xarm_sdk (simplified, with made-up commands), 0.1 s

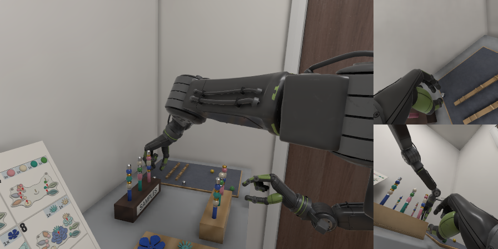R 447 128 59, 41 87 -26, 27 16 95, 15, tips 15 26 125, 15 68 125, 7 43 74, -10 40 66, -22 39 60. L 671 384 62, -2 1 -100, -51 -86 0, 20, tips 15 -30 124, 24 -64 126, 6 -65 126, -10 -40 66, -21 -39 60. Base. Camera -140 470 404, 95 -23 -21, -23 -97 3
right.set_servo_cartesian([447.0, 127.8, 59.1, 105.3, -9.9, 152.1])
right.set_gripper_position(131)
right.move_thumb(14.6, 25.8, 124.7)
right.move_index(15.2, 67.7, 125.5)
right.move_middle(6.6, 43.4, 74.0)
right.move_ring(-10.0, 39.8, 65.9)
right.move_little(-21.5, 39.3, 59.6)
left.set_servo_cartesian([670.6, 384.4, 61.9, 179.9, 1.1, -30.7])
left.set_gripper_position(178)
left.move_thumb(15.1, -29.5, 124.2)
left.move_index(24.1, -64.5, 125.8)
left.move_middle(5.8, -64.7, 125.6)
left.move_ring(-10.0, -40.1, 66.2)
left.move_little(-21.4, -39.2, 59.6)
base.move(0.0, 0.0, 0.0)

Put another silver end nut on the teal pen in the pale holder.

right.set_servo_cartesian([446.8, 127.7, 59.2, 105.3, -9.9, 152.1])
right.set_gripper_position(129)
right.move_thumb(14.7, 25.7, 124.7)
right.move_index(15.1, 68.5, 126.0)
right.move_ring(-10.0, 39.8, 66.0)
right.move_little(-21.3, 39.3, 59.7)
left.set_servo_cartesian([671.0, 383.5, 60.0, 180.1, 0.9, -30.7])
left.set_gripper_position(177)
left.move_thumb(15.1, -29.6, 124.2)
left.move_middle(5.8, -65.6, 125.6)
left.move_ring(-10.1, -40.1, 66.2)
left.move_little(-21.1, -39.3, 59.5)
base.move(-0.2, 0.0, 0.0)
